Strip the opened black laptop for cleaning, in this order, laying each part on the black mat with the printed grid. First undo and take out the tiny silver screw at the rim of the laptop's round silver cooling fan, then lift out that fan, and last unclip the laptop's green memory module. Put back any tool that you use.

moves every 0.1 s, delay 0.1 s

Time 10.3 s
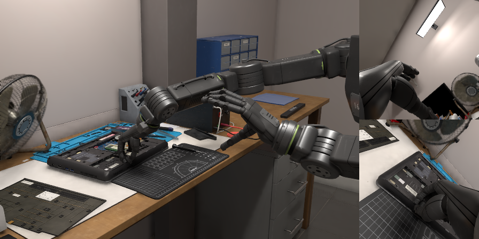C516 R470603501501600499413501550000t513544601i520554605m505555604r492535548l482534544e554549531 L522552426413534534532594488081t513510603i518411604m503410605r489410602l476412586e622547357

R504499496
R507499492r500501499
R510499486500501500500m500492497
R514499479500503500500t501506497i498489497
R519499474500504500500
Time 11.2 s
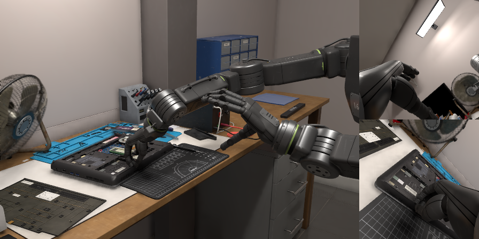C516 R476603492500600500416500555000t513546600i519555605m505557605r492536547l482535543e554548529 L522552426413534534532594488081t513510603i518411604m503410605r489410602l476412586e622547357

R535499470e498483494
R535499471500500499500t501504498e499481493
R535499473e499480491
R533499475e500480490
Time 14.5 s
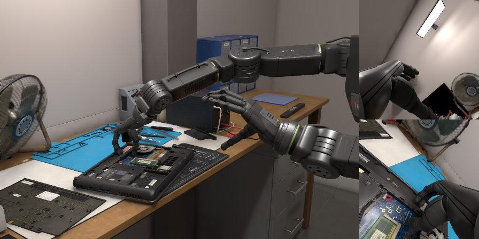C516 R464603516501600499407501537033t513517605i520562605m505562605r492534555l482533550e553540540 L523552426413534534532594488081t513510603i518411604m503410605r489410602l476412586e622547357

hold
R502499501
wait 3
R505499499500501500500
R510499498500502500500
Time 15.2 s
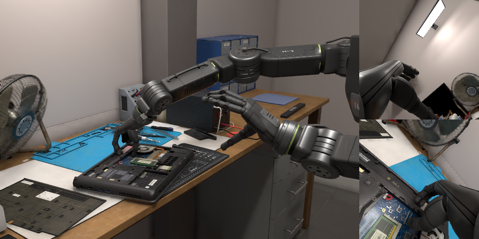C516 R464603516501600499407501537033t513517605i520562605m505562605r492534555l482533550e553540540 L523552426413534534532594488081t513510603i518411604m503410605r489410602l476412586e622547357

R516499497500504500500e501490510
R522499498500505500500e500488514
R526499498500506500500e502486516 Le498497500
R529500498500507500500
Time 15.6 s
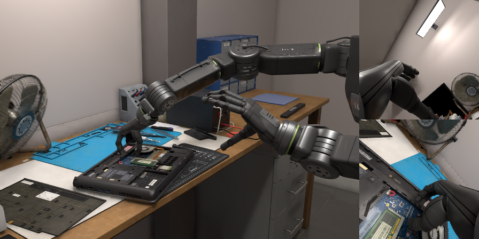C516 R468603516500600500408500540037t513517605i520566606m506567606r492534555l482533550e553537543 L522552426413534534532594488081t513510603i518411604m503410605r489410602l476412586e622547357

R529500498500506499500i499492500m499491498
R526500497500505499500i499489500m499488498
R518500498i499488499m499487497 L501499500
R511500498500502499500i499487498m499487497
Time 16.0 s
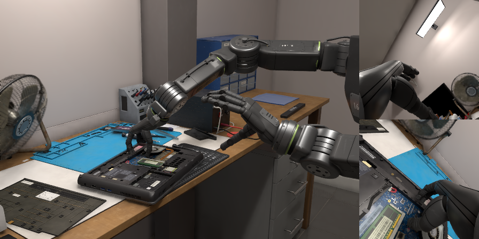C516 R476603515500600500411500547040t513517604i520569606m506569606r492534555l482533550e554533549 L522552426413534535532594488081t513510603i518411604m503410605r489410602l476412586e622546357

Ri499487498m499487497
Ri499488498m499488497
Ri499489498m499489497 L502499500
Ri499489498m500489497
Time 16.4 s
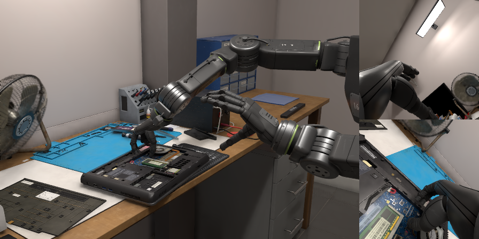C516 R478603516500600500412500548034t513517604i520564605m505564605r492534555l482533550e555533550 L522552426413534534532594488081t513510603i518411604m503410605r489410602l476412586e622546357

Rm500490497
hold
hold
R505488504499493500500t500501500i500495499m500494498
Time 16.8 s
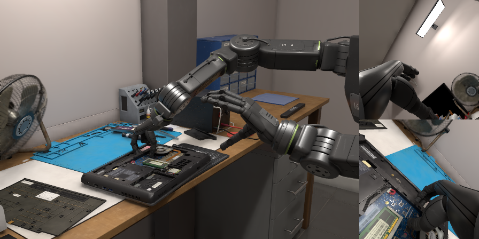C516 R478603516500600500412500548031t513517604i520561605m505561605r492534555l482533550e555533550 L522552426413534534532594488081t513510603i518411604m503410605r489410602l476412586e622546357

R508479511499485500500t500502500i500498500m500498500
R515478519499474500500t501509498i500496499m500496499r500500499l500500499
R521485525500467500500t501512497i500496499m500496499r500500497l500500498e521487551
R524493528500462500500t501512497i500495499m500496499
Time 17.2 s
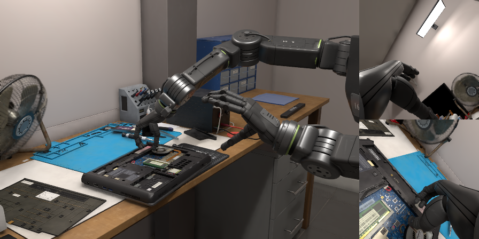C516 R481598519500600500405501531023t513522604i520558604m505557604r492534555l482533549e557530558 L523552426412534534532594488081t513510603i518411604m503410605r489410602l476412586e622546357

R525496528499461500500t499496501i500501501m500502501r500500501l500500501 L500500501
R526497527499460500500
R527496527499460500500
R527496527499461500500
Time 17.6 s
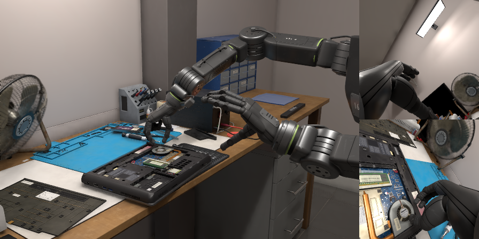C516 R489596528501600500401501487023t513522604i520557605m505558605r492534555l482532550e566528576 L522552426413534535532594488081t513510603i518411604m503410605r489410602l476412586e622547357

R526496528499461500500i500501500
R526496528499460501500
R526498528499459501500
R523504524499460501500
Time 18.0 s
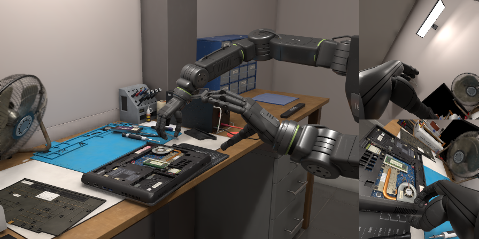C516 R497596537501600500416501445026t512520604i520559605m505558605r492534555l482533550e575530588 L523552426413534535532594488081t513510603i518411604m503410605r489410602l476412586e622547357

R519510520499462500500e507516507
R512515512499468500500
R507517506499476500500
R503513502499486500500
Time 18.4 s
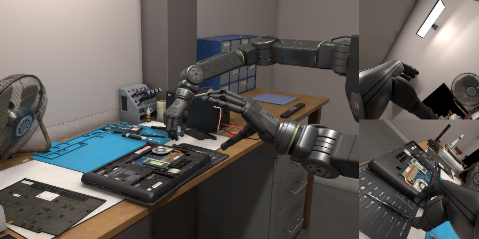C516 R503599544501600500445500416026t512520604i520559605m505558605r492534555l482533550e580535592 L523552426413534534532594488081t513510603i518411604m503410605r489410602l476412586e622546357

hold
L501499500
hold
hold
hold
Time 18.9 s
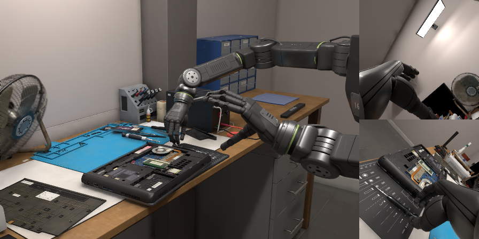C516 R503602544501600499452500412026t512520604i520559605m505558605r492534555l482533550e578538591 L522552426413534534532594488081t513510603i518411604m503410605r489410602l476412586e622546357

hold
R501499499
hold
R500499499
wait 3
R501506499
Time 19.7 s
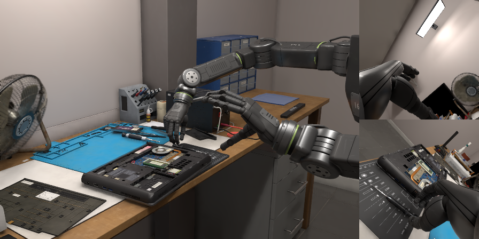C516 R503602544501600499452500412026t512520604i520559605m505558605r492534555l482533550e578538591 L522552426413534534532594488081t513510603i518411604m503410605r489410602l476412586e622546357

R501512499
R502515500
R501513500
R501509500
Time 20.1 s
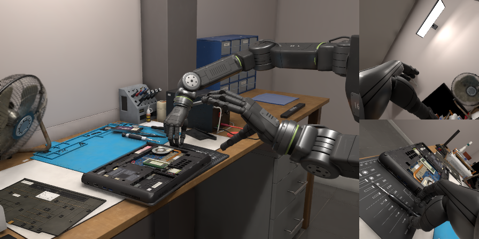C516 R503605544501600499452500412026t512520604i520559605m505558605r492534555l482533550e578539590 L522552426413534534532594488081t513510603i518411604m503410605r489410602l476412586e622546357

R501507500
hold
hold
hold
Rt500504500i500496500m500496500
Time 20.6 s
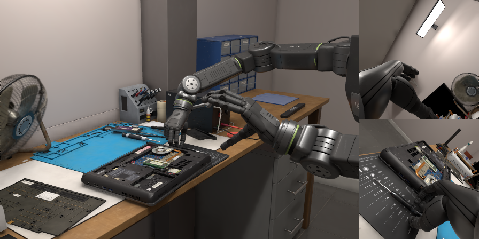C516 R503608544501600499452500412026t512520604i520559605m505558605r492534555l482533550e577540590 L523552426413534534532594488081t513510603i518411604m503410605r489410602l476412586e622546357

hold
Ri500496500m500495500
Rt500505500i500495500m500495500
Rm500495500
